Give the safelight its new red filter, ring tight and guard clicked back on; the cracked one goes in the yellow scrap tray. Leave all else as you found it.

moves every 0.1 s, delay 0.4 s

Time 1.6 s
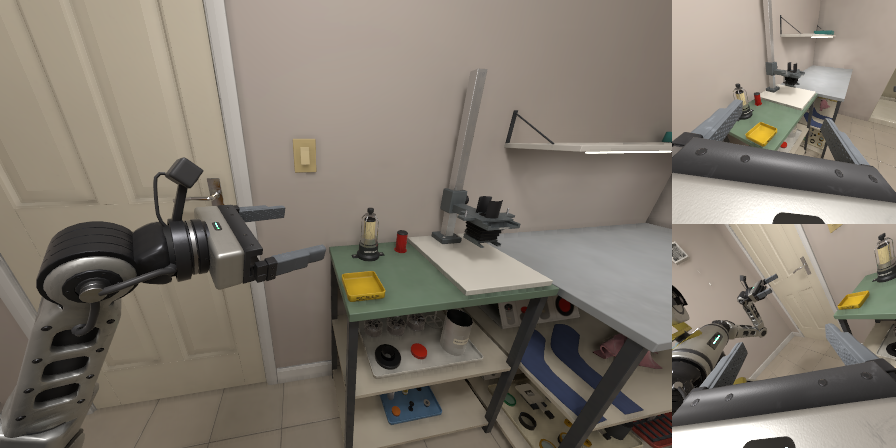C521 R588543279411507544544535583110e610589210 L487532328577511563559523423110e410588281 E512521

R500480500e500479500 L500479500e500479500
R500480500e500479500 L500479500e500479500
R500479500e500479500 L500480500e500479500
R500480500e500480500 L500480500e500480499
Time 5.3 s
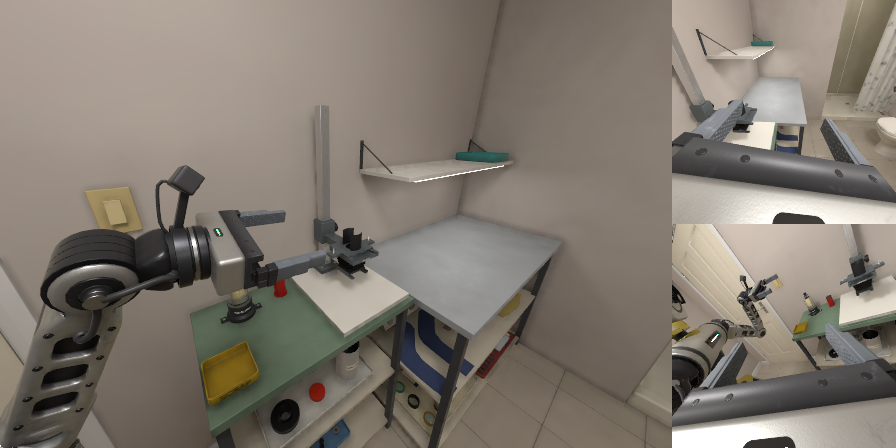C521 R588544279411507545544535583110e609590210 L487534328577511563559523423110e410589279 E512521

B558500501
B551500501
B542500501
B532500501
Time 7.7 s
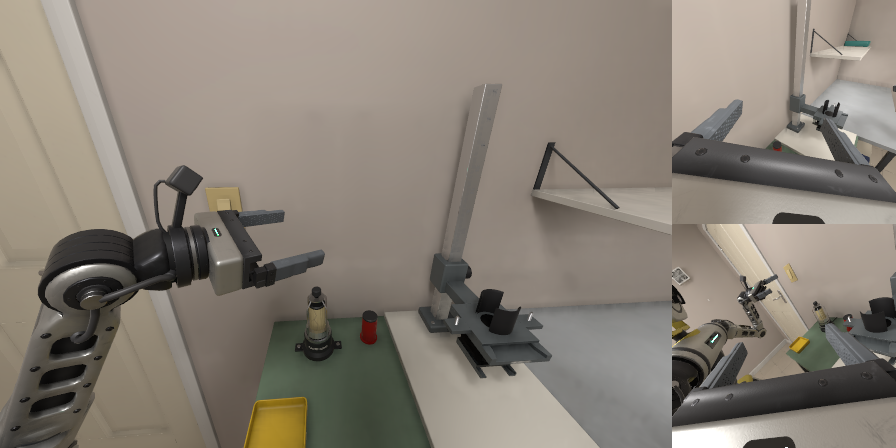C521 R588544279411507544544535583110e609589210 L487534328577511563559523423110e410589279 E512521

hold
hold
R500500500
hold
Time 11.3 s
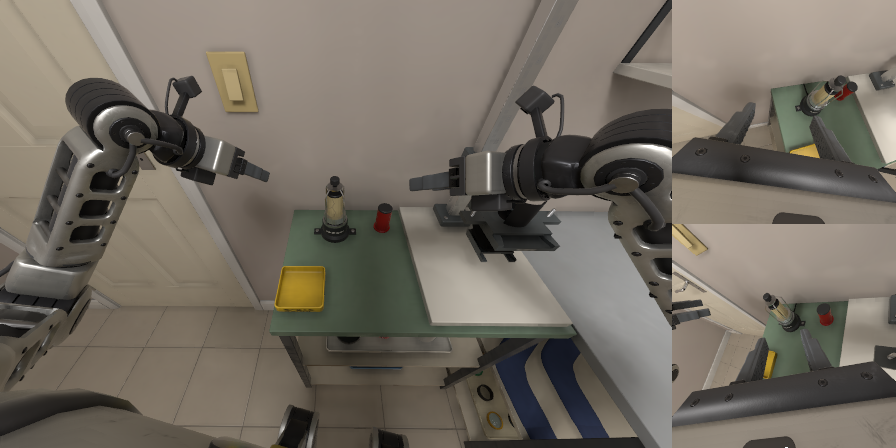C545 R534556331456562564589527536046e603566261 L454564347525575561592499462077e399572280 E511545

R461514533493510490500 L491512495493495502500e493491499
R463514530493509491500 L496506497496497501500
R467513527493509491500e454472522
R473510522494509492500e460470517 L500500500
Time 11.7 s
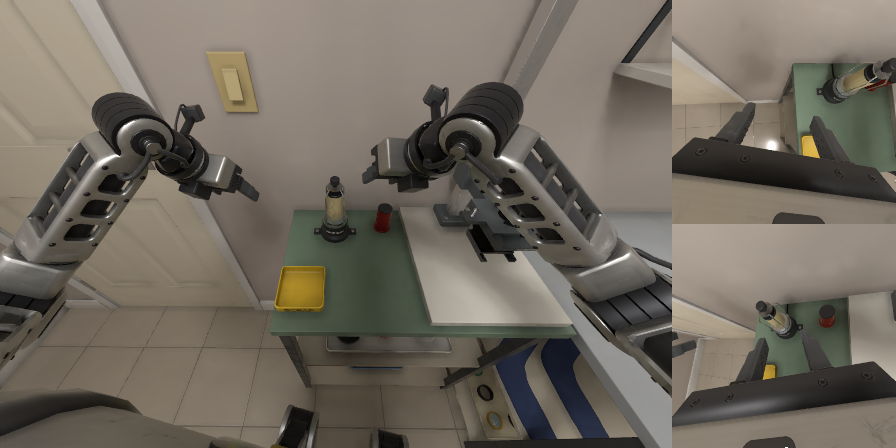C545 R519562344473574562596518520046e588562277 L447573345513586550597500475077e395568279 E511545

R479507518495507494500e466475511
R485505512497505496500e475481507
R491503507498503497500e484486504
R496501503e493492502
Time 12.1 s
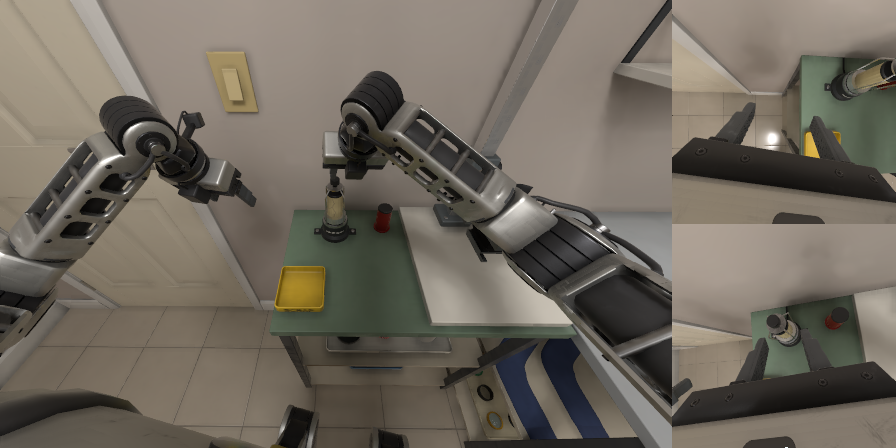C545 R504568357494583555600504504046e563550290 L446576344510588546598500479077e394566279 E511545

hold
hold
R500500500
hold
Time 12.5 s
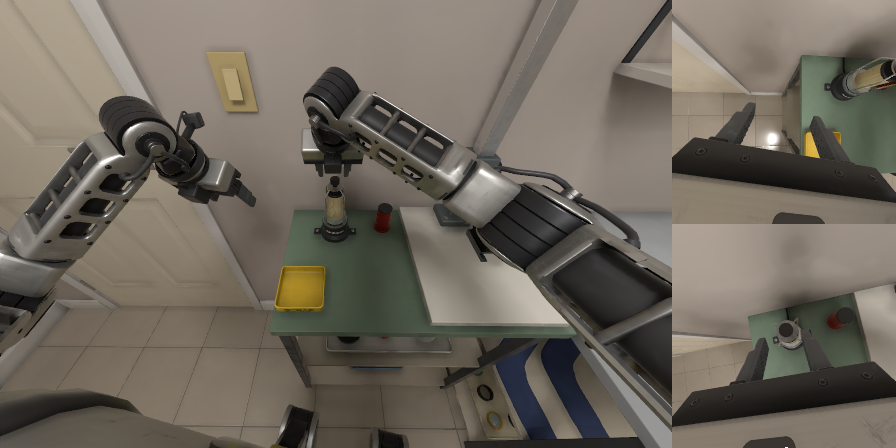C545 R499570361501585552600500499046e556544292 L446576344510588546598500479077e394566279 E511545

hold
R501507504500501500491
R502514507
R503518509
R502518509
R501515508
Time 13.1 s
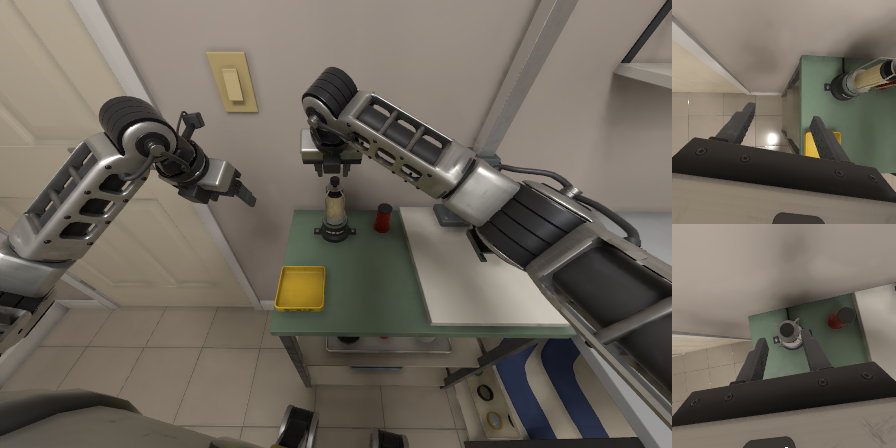C545 R499571361501585553600500499037e555544292 L446576344510588546598500479077e394566279 E511545

R501510506
R501505503
hold
hold
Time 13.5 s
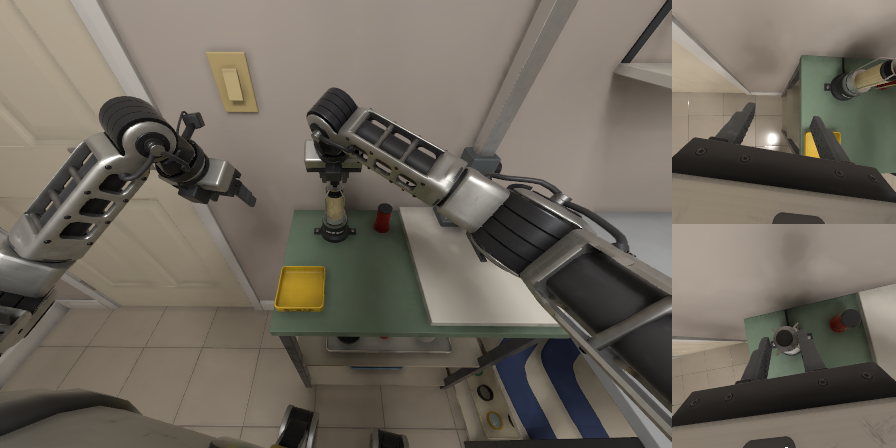C545 R500578365501585552600500499037e554546292 L446576344510588546598500479077e394566279 E511545

R500500500500500500463
hold
hold
hold
hold
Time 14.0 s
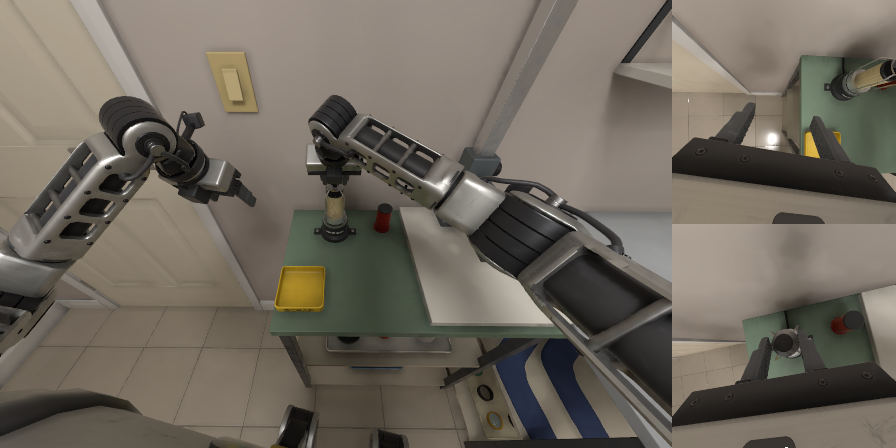C545 R500579366501585553600500499037e554547292 L446576344510588546598500479077e394566279 E511545

hold
R500497500 L500500500502520511500
R500494500 L500500500504540521500
R500490500 L500499500505549525500
R500488499 L500499500505550526500
R499489500 L500500500506550526500
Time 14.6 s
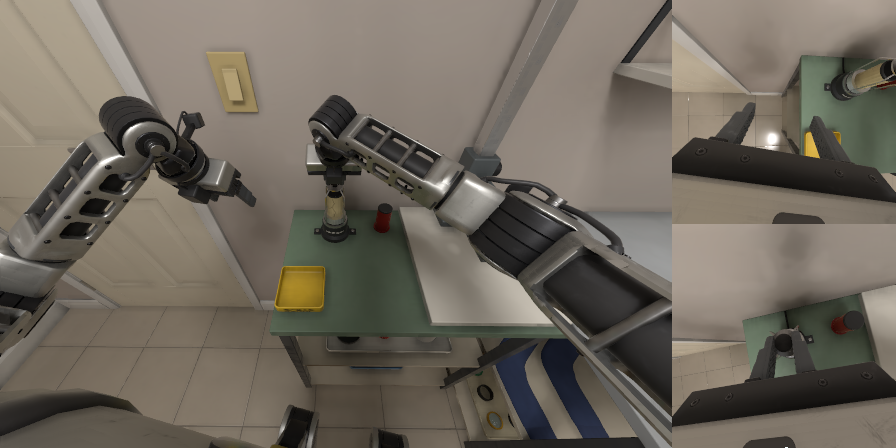C545 R500579366501585553600500499022e554547292 L446576344510588546598500479077e394566279 E511545

R499487500 L500501500506549525500
R500482499 L500500499505549525500
R500478499 L500499500505549525500e496491500
R500470500 L500500500505550525500
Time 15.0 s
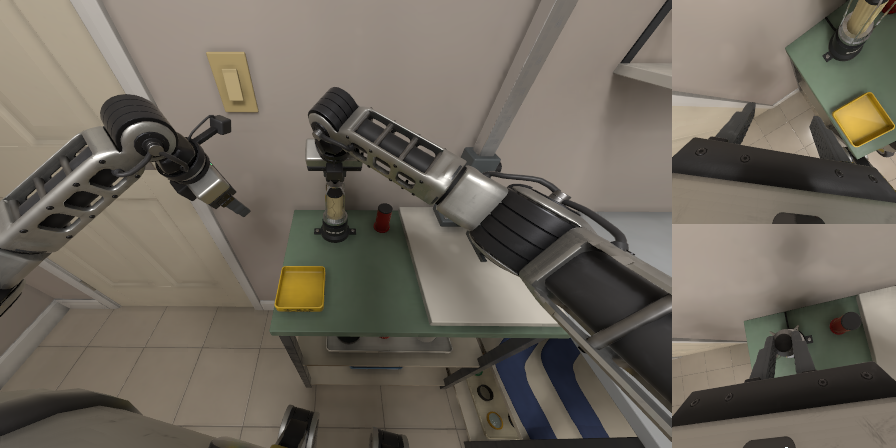C545 R500576366501585553600500499022e554545292 L446575344510588546560532426077e389558279 E511545

R500463499 L500500500506550526500
R503457493 L500500500506549526500
R507457484 L501500500506549525500
R513469470e525488500 L500500500505549525500
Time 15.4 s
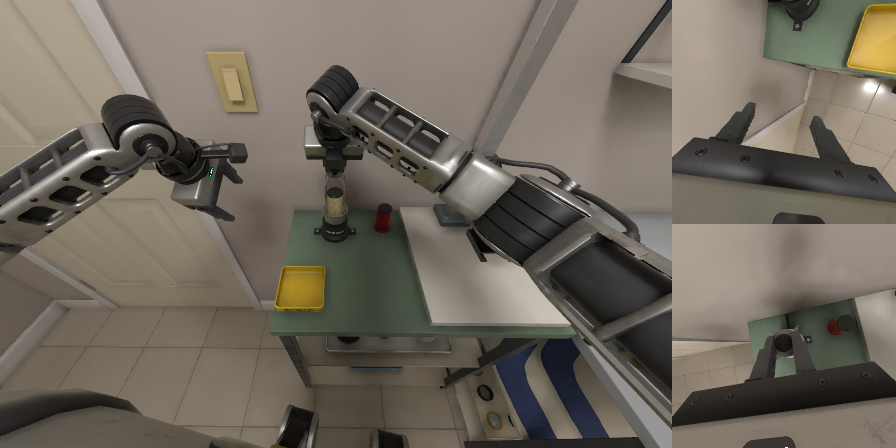C545 R500567366501585552600500499022e553539293 L446575344510588546473547416077e385551278 E511545

R517484457e536497498 L500500500505549526500
R521496451e541497496 L500500500506549526500
R521502450e543491493 L500499500505547524500
R520509451e543485490 L500500499504535518500e500497500
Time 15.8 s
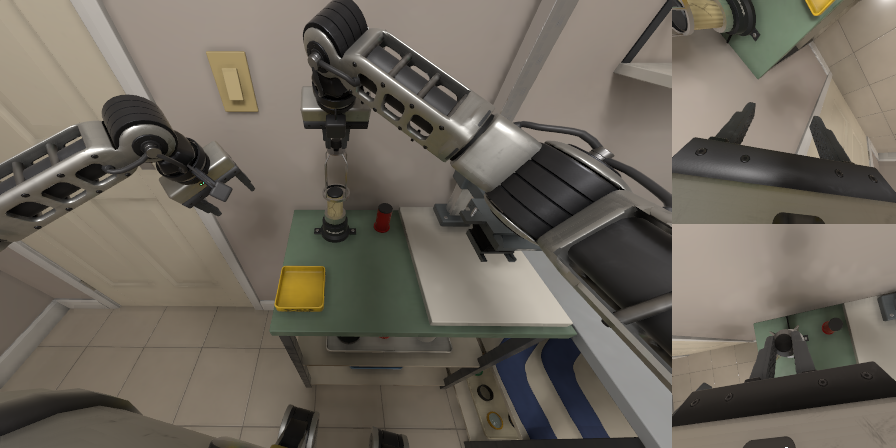C545 R501552362501585553600500499022e555532294 L446575344510588546416533456077e384548278 E511545

R519518452e541486488 L501500500502520511500
R518529458e532500489 L508501503499508505500
R515537465 L517500508496502502500
R510547475 L526501511493500501500
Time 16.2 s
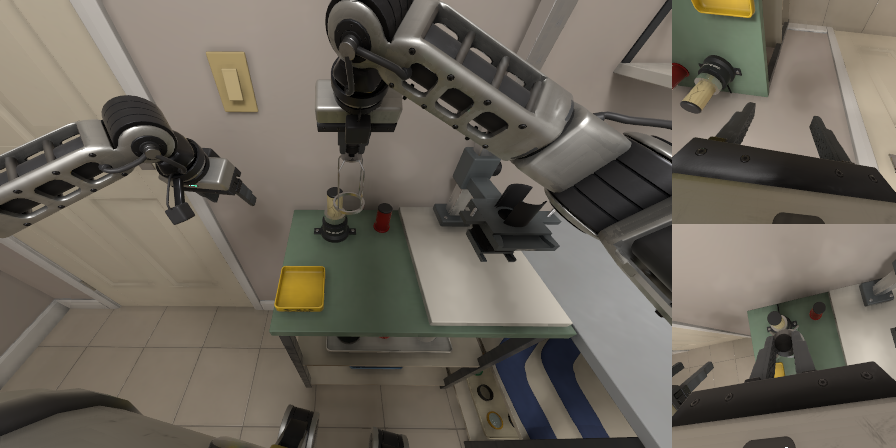C545 R510549340500584554600500499022e576529291 L446576344510588546405495531077e383545278 E511545

R506551484 L534501513491500502500
R503550492 L542501516489500502500e546505544
R501545496 L547501518488500503500e549490545
R501538499 L550500519487500503500e550478542
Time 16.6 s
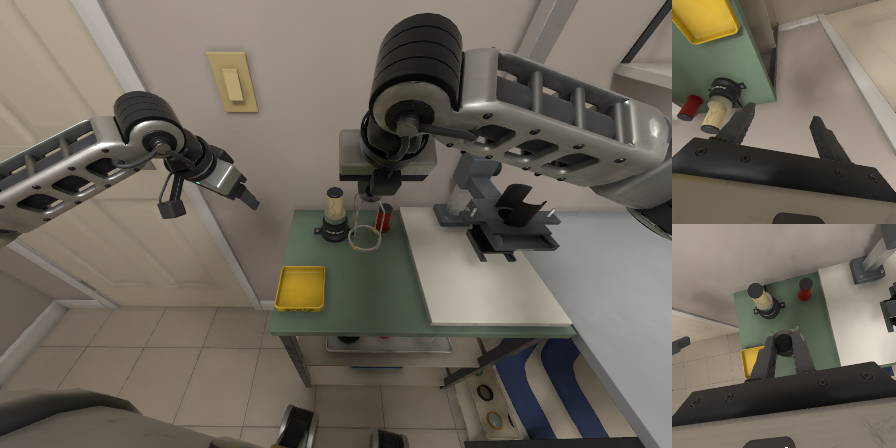C545 R517561324501585553600500499022e587533287 L451576346509590542410489543077e390550286 E511545

R500530500 L550500519487500503500e550472536
R500520500 L550500519487500503500e556475530
R500513499 L549501519488499503500e563482524
R500506500 L546506517489499502500
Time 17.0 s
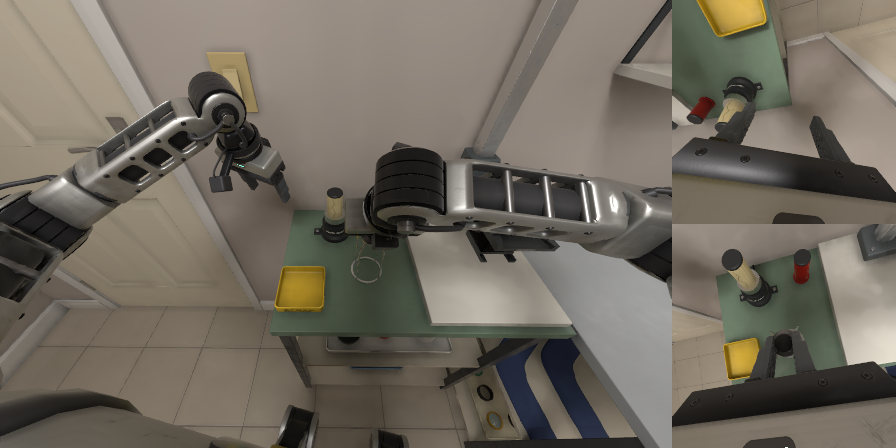C545 R518579321501585553600500499022e589541285 L466576352507596528411493544077e405550300 E511545

R500502500 L540512515490500501500
L527520511
L515525506498500500500
L505523503
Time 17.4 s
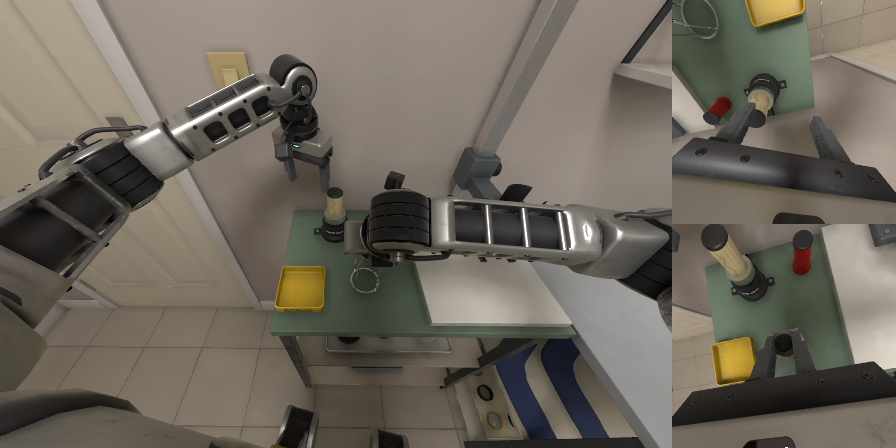C545 R518589321501585553600500499022e589546283 L490576361501600507411497545077e436539315 E511545

L502516501
L500508500
L499503500
hold
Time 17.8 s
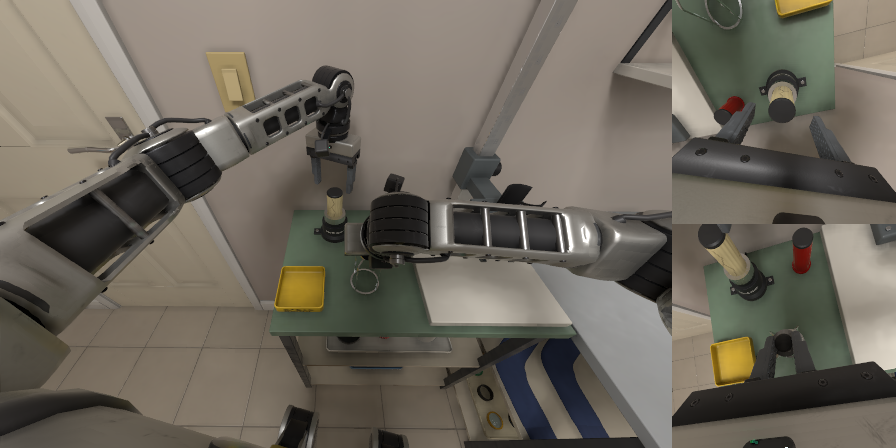C545 R518589321501585553600500499022e589546283 L500585364499600499411500545077e449540316 E511545

hold
hold
R500502500 L500508501
R500505500 L500517501
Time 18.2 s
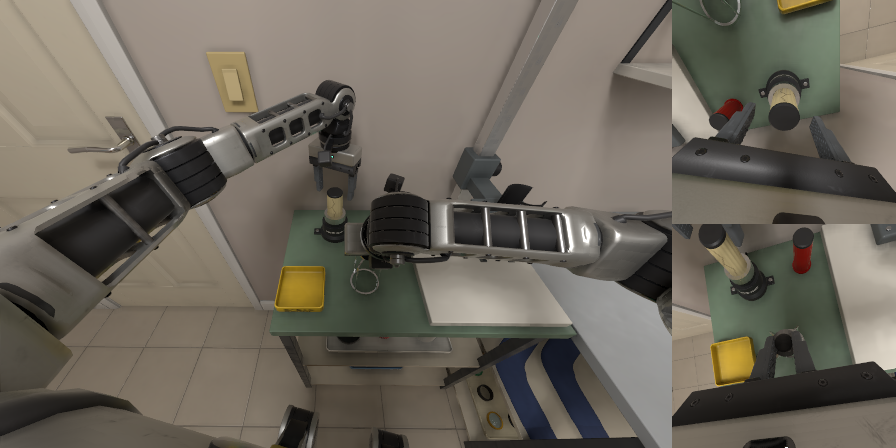C545 R518589321501585552600500499022e589546283 L500588364500600499411500545077e448541315 E511545

R500507500 L500526501
R500506500 L500530500
R500505500 L500529500
R500504500 L500526500
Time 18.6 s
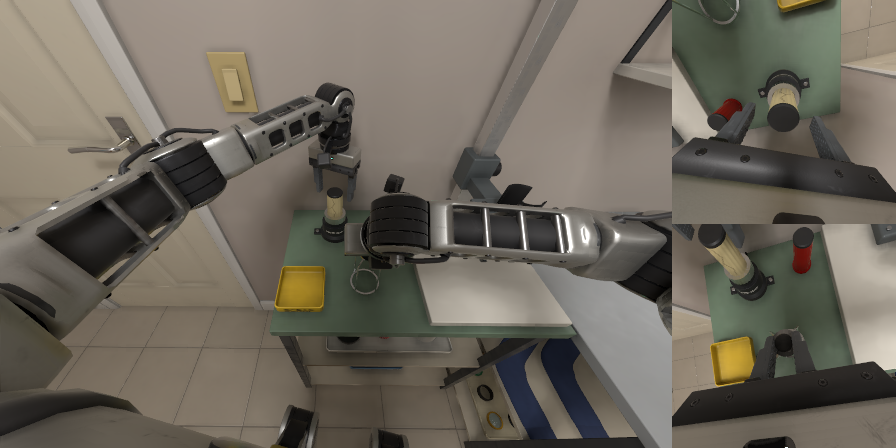C545 R518590321501585552600500499022e589547283 L500591365500600500411500545077e448542315 E511545

L500519500
L500513500
L500506501
hold
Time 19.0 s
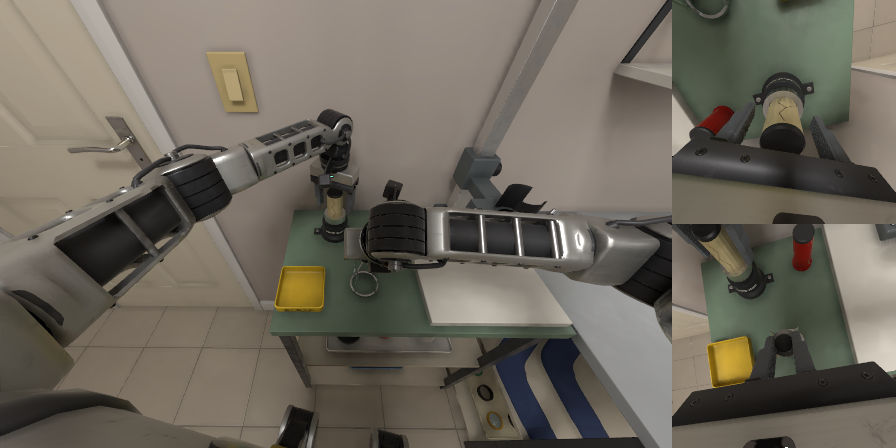C545 R518592321501585553600500499022e589548283 L500603365500600499411500545077e449547314 E511545

hold
R500501500500500500524 L500500500501500500467
hold
hold
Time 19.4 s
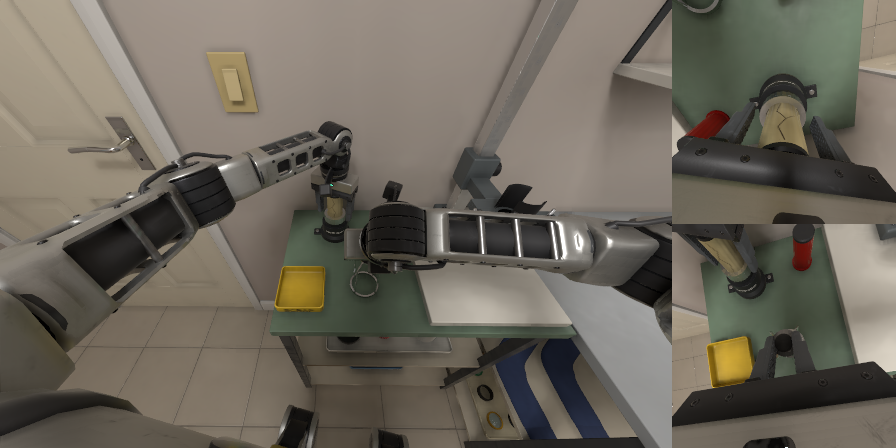C545 R518592321501585553600500499022e589548283 L500607365500600499411500545077e450549314 E511545

L499500500500500500500
hold
hold
R500492496 L499500500500477500500
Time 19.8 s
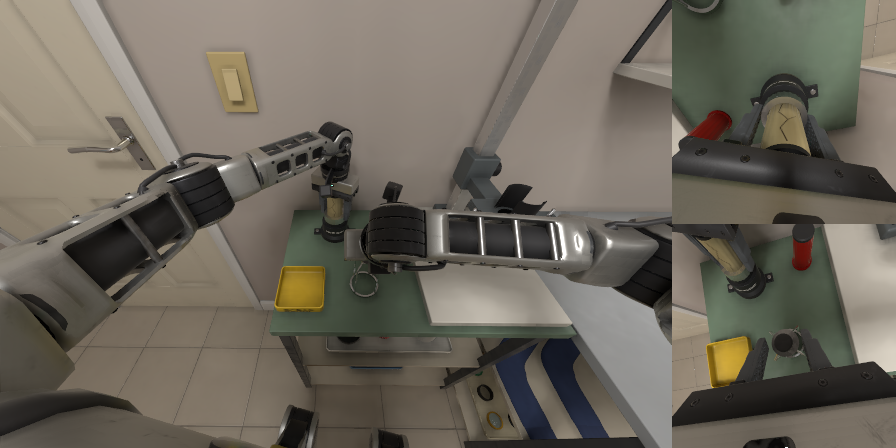C545 R518593321501585553600500499046e589548283 L500607365500600500411500545058e449549314 E511545

R500485491 L499500500500454500500
R500480487 L499500500500444500500
R500480487 L499500500500444500500e502506498
R500483490 L499500500500443500500
R499488493 L499500500500443500500
R499494496 L500500500500444500500
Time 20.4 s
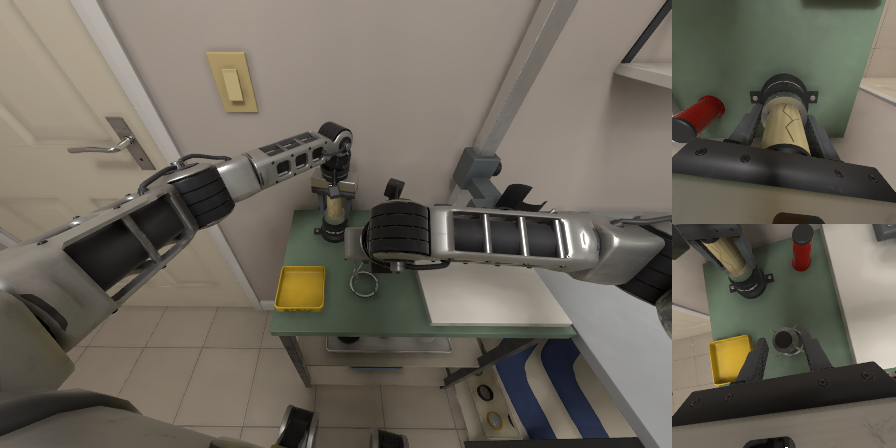C545 R518589318501585553600500499046e589546283 L500607365500600500400500504058e450550313 E511545

R500498499 L500500501500444500500
L500500501500443500500
L500500501500443500500e503506498
L500500501500443500500
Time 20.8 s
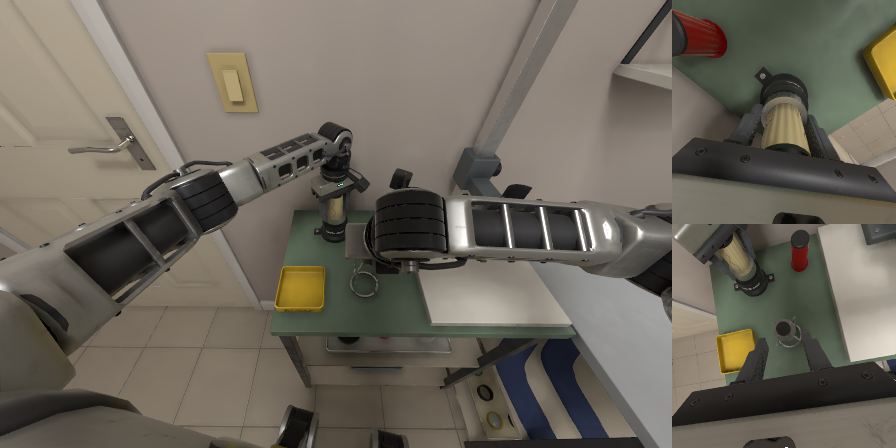C545 R518583314501585553600500499046e589544284 L500607365500600500423500437058e450552313 E511545

L500500501500445500500
L500500501500454500500
L500500502500465500510
L500500502500480500509
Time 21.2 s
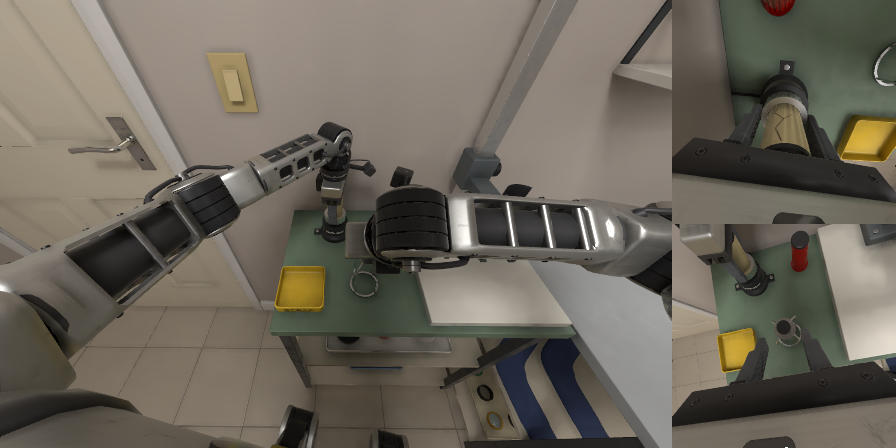C545 R518582314501585553600500499046e589544284 L500607365500600500495500400058e451553312 E511545

hold
hold
L501500499500504500500
L501500500500523500500
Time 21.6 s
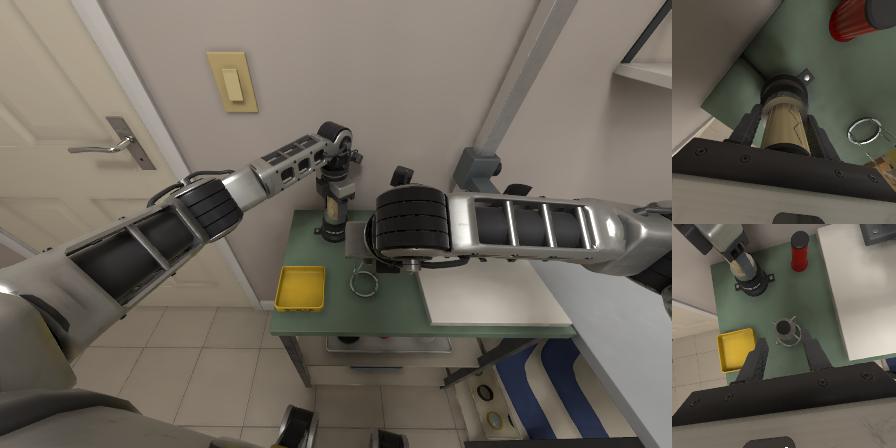C545 R518582314501585553600500499046e589544284 L500606365500600500562500421068e452555311 E511545

L500500500500544500500
L499500500500554500500e497497501
L500499500500556499500
L500500500500557499500
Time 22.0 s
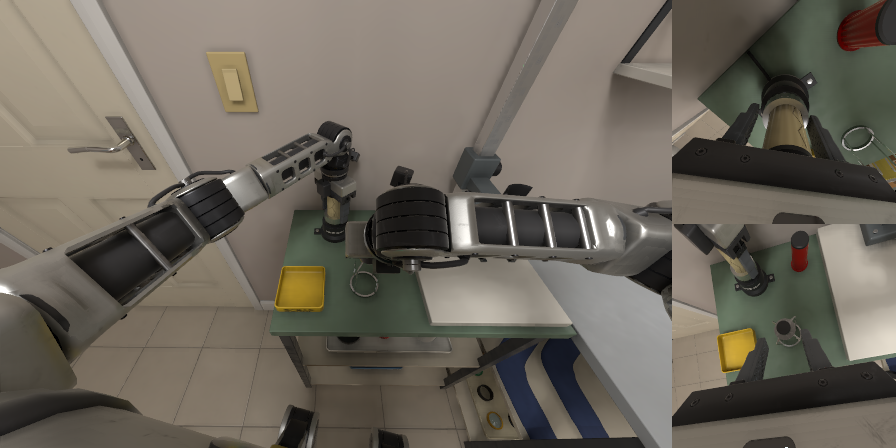C545 R518582314501585553600500499046e589544284 L500606365500600500559500419067e452554312 E511545

L500500500500557500500
L500500500500556500500
L500499501500556500500
L500500500500557500500e500498501
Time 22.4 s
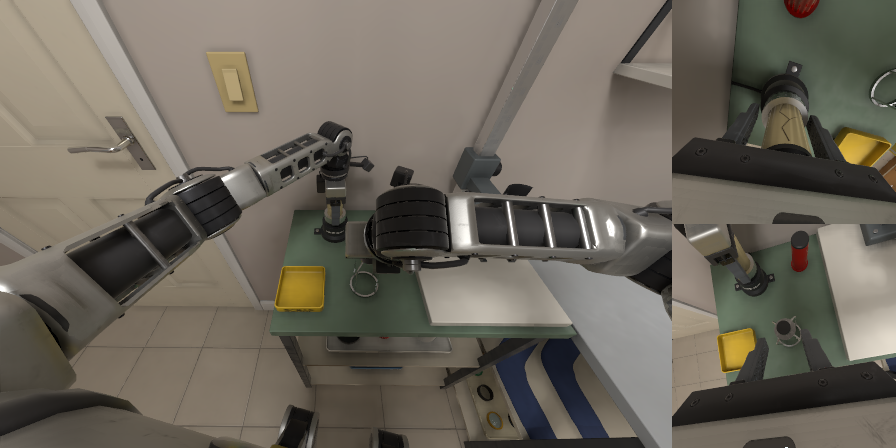C545 R518582314501585553600500499046e589544284 L500606365500600500495500400067e451553312 E511545

L500500500500557500500
L500500500500556500500
L500500500500555500500
L500500500500548500500
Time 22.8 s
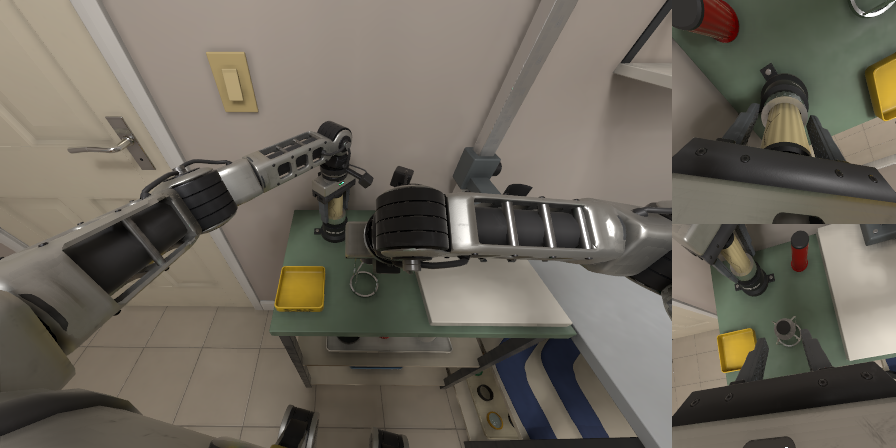C545 R518582314501585553600500499046e589544284 L500606365500600500423500436067e450551313 E511545

L500500500500537500500
L500500500500521500500
hold
L500500500
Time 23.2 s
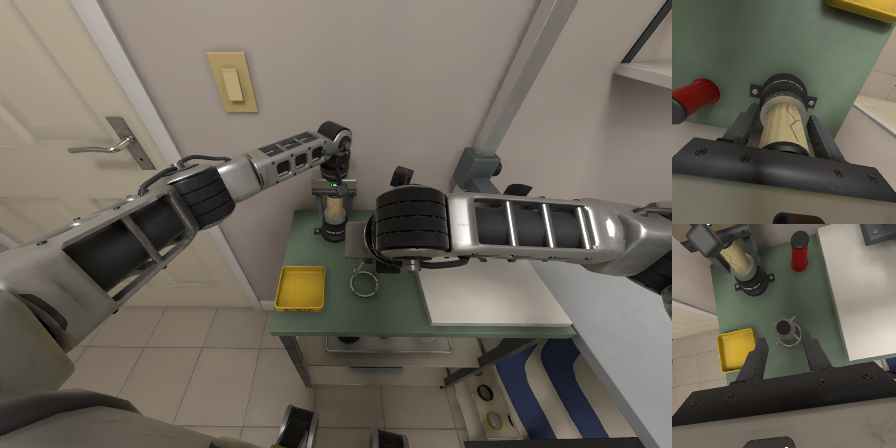C545 R518582314501585553600500499046e589544284 L500606365500600500403500522067e449549314 E511545

L500500500500500500477
hold
hold
hold
